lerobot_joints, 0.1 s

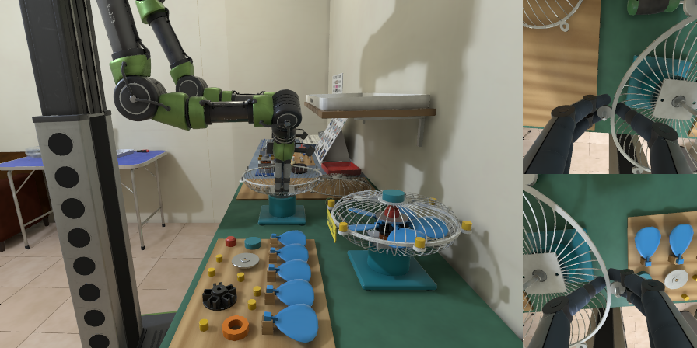R joints 5 3 87 40 -90 96, 476 -184 139, -6 2 -100, -17 -98 0, 4, tips 0 -14 144, 12 4 145, -12 10 145. L joints -10 15 72 41 -90 90, 523 67 142, -6 0 -100, -18 -98 1, 7, tips 0 15 144, 12 -8 145, -12 -11 145. Torso joints 831. Base. Camera 335 -1019 407, 10 96 -25, 99 -11 -3
{"right_j1.pos": 5.3, "right_j2.pos": 2.5, "right_j3.pos": 87.4, "right_j4.pos": 40.4, "right_j5.pos": -89.5, "right_j6.pos": 95.8, "right_grip.pos": 3, "right_thumb_x.pos": 0.0, "right_thumb_y.pos": -13.8, "right_thumb_z.pos": 144.3, "right_index_x.pos": 11.5, "right_index_y.pos": 4.0, "right_index_z.pos": 145.0, "right_middle_x.pos": -11.5, "right_middle_y.pos": 10.5, "right_middle_z.pos": 144.9, "left_j1.pos": -10.0, "left_j2.pos": 14.9, "left_j3.pos": 72.2, "left_j4.pos": 40.8, "left_j5.pos": -90.2, "left_j6.pos": 89.8, "left_grip.pos": 6, "left_thumb_x.pos": 0.0, "left_thumb_y.pos": 14.7, "left_thumb_z.pos": 144.3, "left_index_x.pos": 11.5, "left_index_y.pos": -7.6, "left_index_z.pos": 145.2, "left_middle_x.pos": -11.5, "left_middle_y.pos": -11.2, "left_middle_z.pos": 145.2, "t1.pos": 831.1, "forward.pos": 0.0, "left.pos": 0.0, "turn_left.pos": 0.0}

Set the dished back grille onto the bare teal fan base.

{"right_j1.pos": 5.1, "right_j2.pos": 2.6, "right_j3.pos": 85.9, "right_j4.pos": 40.0, "right_j5.pos": -88.4, "right_j6.pos": 95.0, "right_grip.pos": 0, "right_thumb_x.pos": 0.0, "right_thumb_y.pos": -5.5, "right_thumb_z.pos": 141.2, "right_index_x.pos": 11.5, "right_index_y.pos": 0.7, "right_index_z.pos": 143.6, "right_middle_x.pos": -11.5, "right_middle_y.pos": 6.6, "right_middle_z.pos": 143.2, "left_j1.pos": -10.0, "left_j2.pos": 15.2, "left_j3.pos": 70.5, "left_j4.pos": 40.5, "left_j5.pos": -89.1, "left_j6.pos": 88.9, "left_grip.pos": 0, "left_thumb_x.pos": 0.0, "left_thumb_y.pos": 6.4, "left_thumb_z.pos": 141.0, "left_index_x.pos": 11.5, "left_index_y.pos": -4.3, "left_index_z.pos": 143.2, "left_middle_x.pos": -11.5, "left_middle_y.pos": -6.8, "left_middle_z.pos": 143.5, "t1.pos": 831.2, "forward.pos": 0.0, "left.pos": 0.0, "turn_left.pos": 0.0}
